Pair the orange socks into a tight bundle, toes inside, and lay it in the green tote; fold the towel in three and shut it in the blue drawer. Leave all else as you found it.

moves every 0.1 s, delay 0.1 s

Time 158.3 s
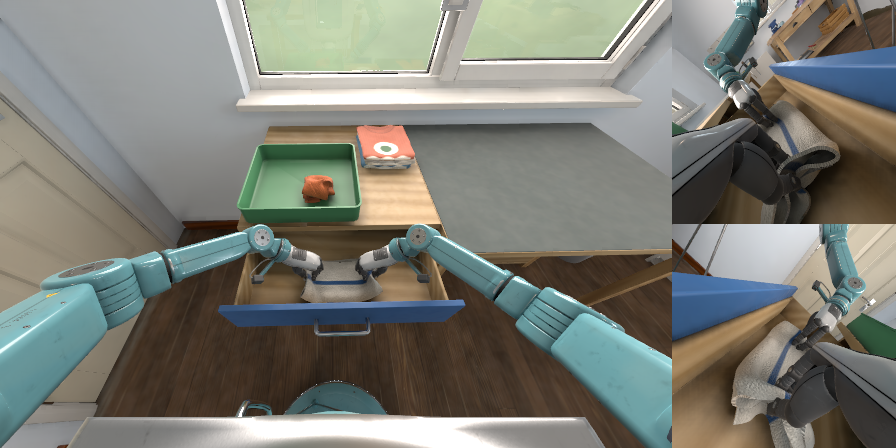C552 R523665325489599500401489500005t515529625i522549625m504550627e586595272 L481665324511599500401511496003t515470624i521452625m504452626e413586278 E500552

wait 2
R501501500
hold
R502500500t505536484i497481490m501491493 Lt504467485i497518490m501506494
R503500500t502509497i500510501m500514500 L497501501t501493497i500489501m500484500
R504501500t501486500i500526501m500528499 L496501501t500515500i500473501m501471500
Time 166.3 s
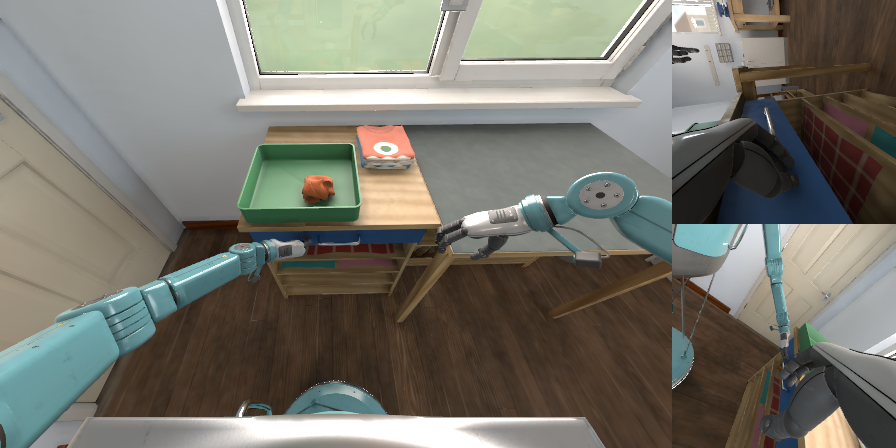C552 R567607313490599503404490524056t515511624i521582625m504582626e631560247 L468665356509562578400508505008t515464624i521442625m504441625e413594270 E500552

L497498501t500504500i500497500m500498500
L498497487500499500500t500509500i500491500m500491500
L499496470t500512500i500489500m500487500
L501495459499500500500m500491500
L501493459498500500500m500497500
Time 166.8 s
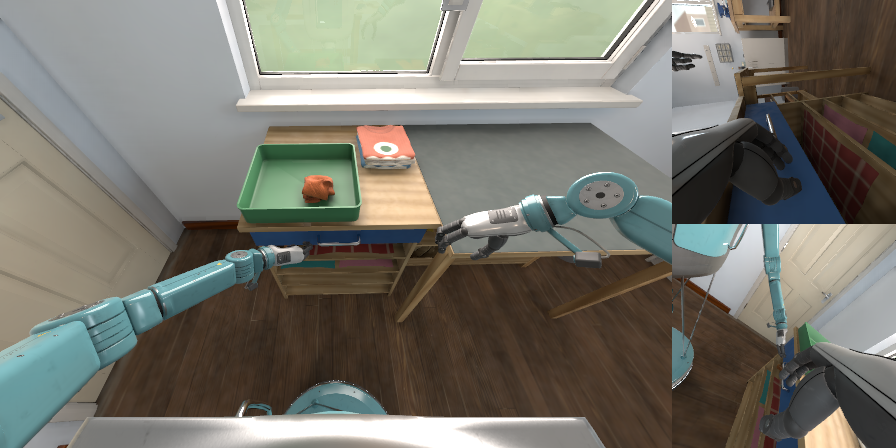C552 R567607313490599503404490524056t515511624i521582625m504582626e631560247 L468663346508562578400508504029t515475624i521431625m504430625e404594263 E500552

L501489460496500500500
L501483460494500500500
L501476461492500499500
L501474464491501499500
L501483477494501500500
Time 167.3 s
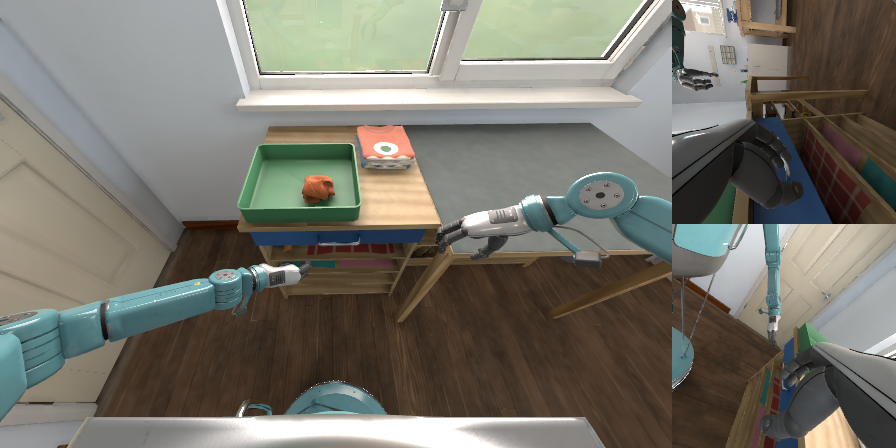C552 R567607313490599502404490524056t515511624i521582625m504582626e631560247 L468653324508571570400509503031t515477624i521430625m504430625e389583259 E500552

L500494492497500500500
hold
hold
hold
hold
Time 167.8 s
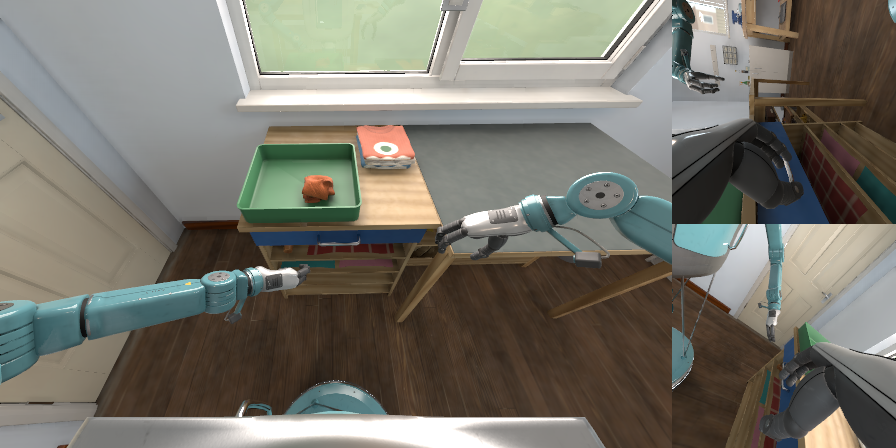C552 R567607313490599502404490524056t515511624i521582625m504582626e631560247 L468652322508573568400509502031t515477624i521430625m504430625e388581260 E500552

hold
hold
hold
hold
hold
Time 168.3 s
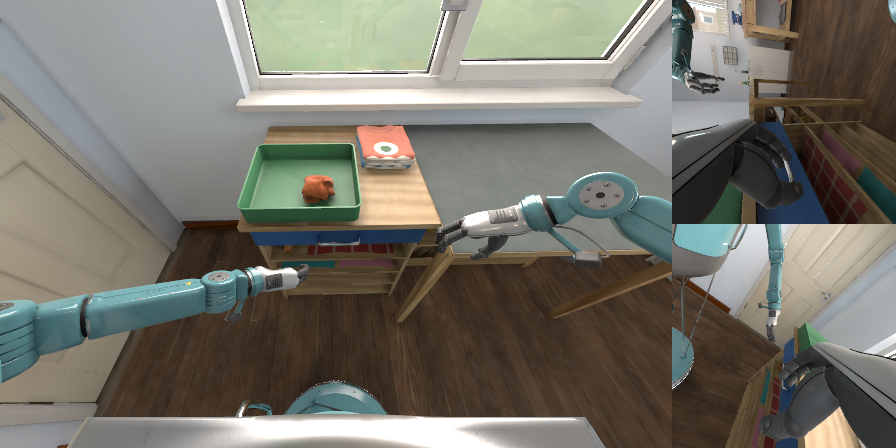C552 R567607313490599502404490524056t515511624i521582625m504582626e631560247 L468652322508573568400509502031t515477624i521430625m504430625e388581260 E500552

done
